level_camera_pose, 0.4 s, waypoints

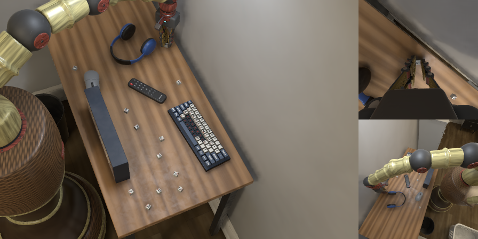R 18 1375 1234, 1 100 0, 90 -1 -43, 15. Base. Camera 1401, 4 85 52, 100 -5 0
R504844558501600500590499457015 B500500500

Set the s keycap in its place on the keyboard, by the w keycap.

R506835550501600500580500440014
